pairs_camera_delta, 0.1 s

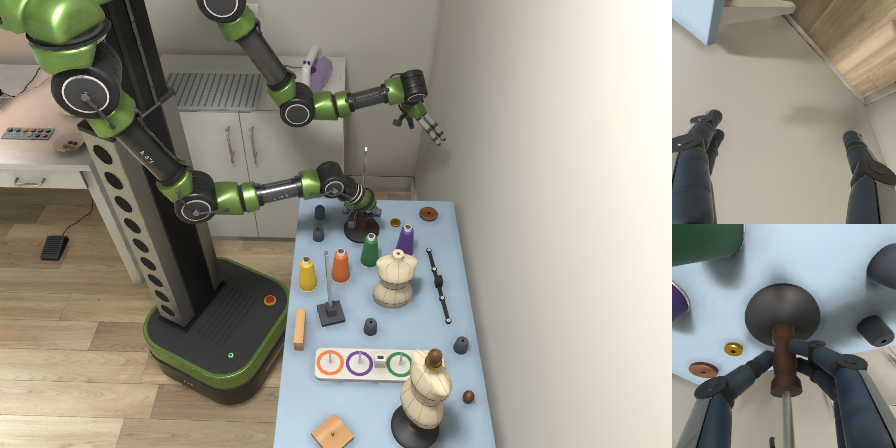R 78 -29 1551, 10 32 94, -97 -19 17, 16, tips 0 -18 144, 12 14 145, -12 16 146. L 293 -303 1720, 47 58 67, -51 -44 74, 126, tips 0 75 145, 12 -74 147, -12 -74 147. Base. Camera 1977, 0 -68 -74

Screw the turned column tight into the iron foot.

R: position x=-3 y=+0 z=+0 rotation rx=-0.1 ry=+17.2 rz=+18.5 grip=-15 thumb thumb_x=+0 thumb_y=+19 thumb_z=-8 index index_x=+0 index_y=-11 index_z=-4 middle middle_x=+0 middle_y=-15 middle_z=-6 | L: position x=+0 y=+0 z=+0 | base forward=+0 left=+0 turn_left=+0.0
